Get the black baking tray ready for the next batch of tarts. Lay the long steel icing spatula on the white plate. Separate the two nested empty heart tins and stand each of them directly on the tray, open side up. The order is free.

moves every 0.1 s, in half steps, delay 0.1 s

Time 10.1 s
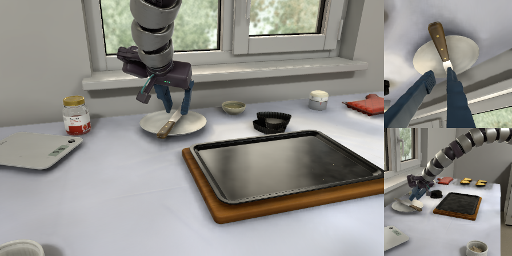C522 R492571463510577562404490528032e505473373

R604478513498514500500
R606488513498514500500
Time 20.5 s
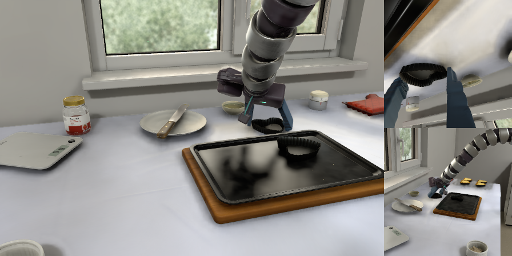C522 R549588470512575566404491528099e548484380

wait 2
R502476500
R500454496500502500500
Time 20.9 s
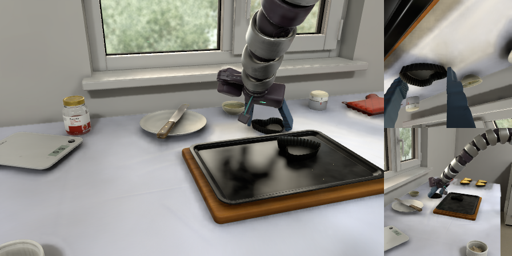C522 R549587470511574566404490527099e547483380

R493436478500506500500
R479434453498510498500
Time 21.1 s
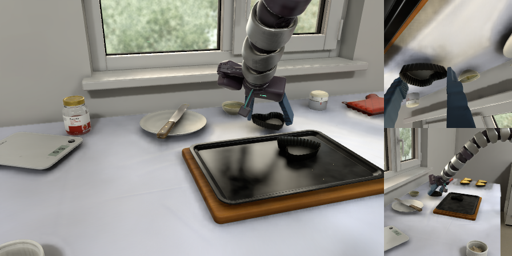C522 R548580468512574566405490529099e544477378

R466448431498512498500
R456472413498514498500
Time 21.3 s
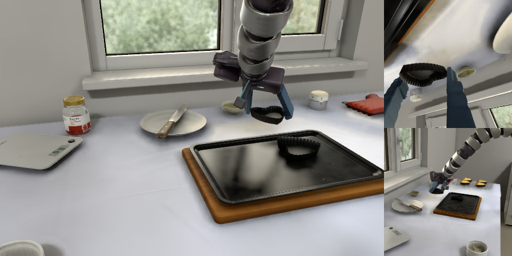C522 R545575461515574565406490533099e536470372

R452486407498514498500
R452494407498514498500
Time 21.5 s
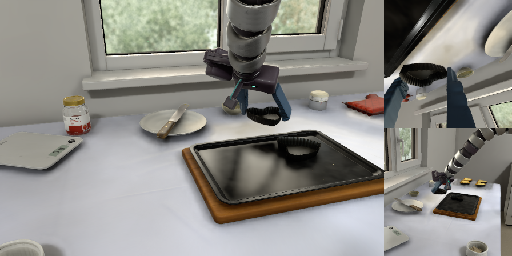C522 R539574451518574565408490537099e526468364

R452496407498516498500e399486442
R452496407498514498500e401486444
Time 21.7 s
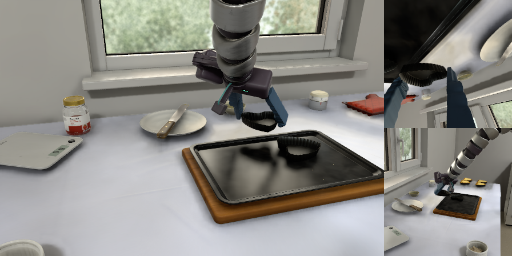C522 R534574441521574564410490542099e516468356

R452498411498514498500
R456502417498514498500
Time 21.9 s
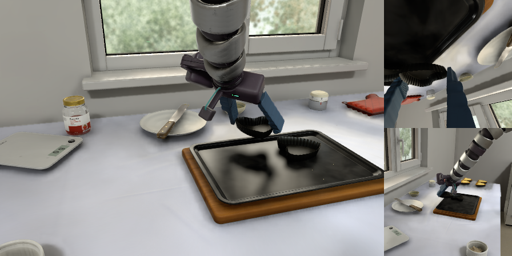C522 R529573432524574563412490546099e506467348

R462510431496512498500
R471518441496510498500
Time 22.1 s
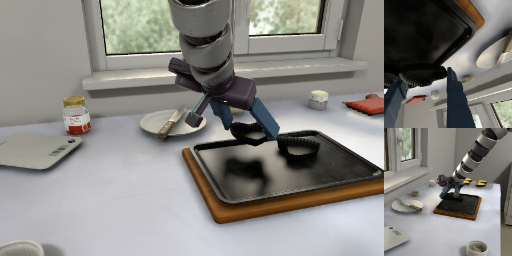C522 R524574425527574562414490549099e499467343

R481528456
R487532470500504500500
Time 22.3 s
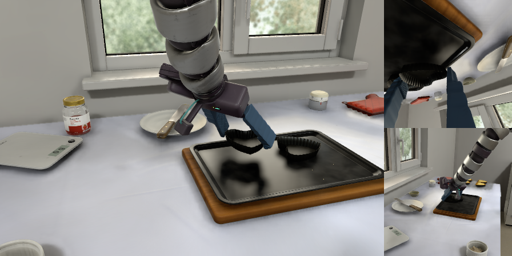C522 R522578420529574560415491552099e496469341

R492530484
R498520494
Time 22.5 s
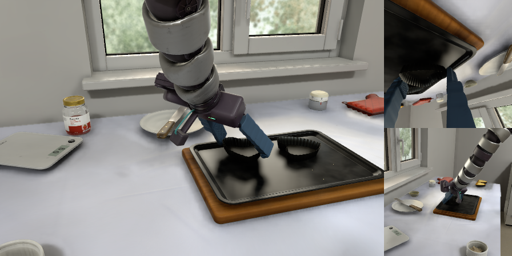C522 R521582418529574560416491553099e495472340

R504508498
hold
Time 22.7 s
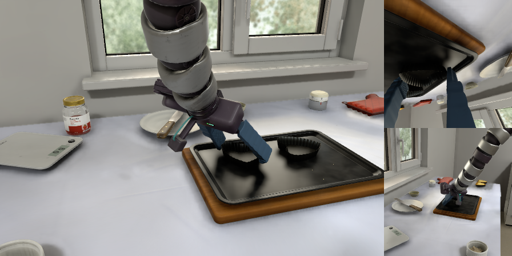C522 R521583418529574560416491553099e496473341

R502496498
R500496498500500500500
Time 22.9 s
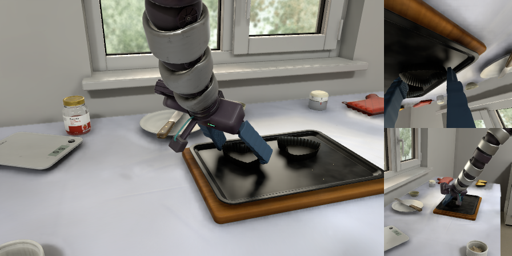C522 R521583418529575560415491553099e496473341

hold
hold
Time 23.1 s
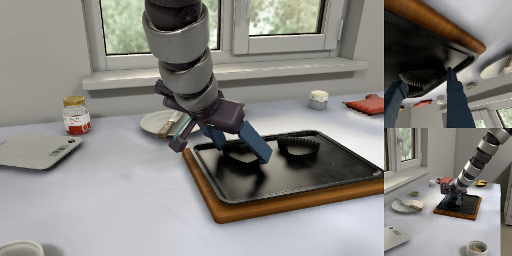C522 R521583418529575560416491553099e496473341

R502496498500500500516
hold
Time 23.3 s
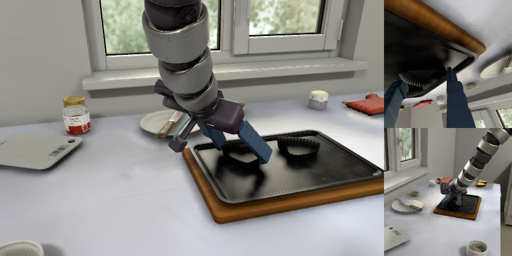C522 R521583418529575560416491553100e496473341

hold
hold
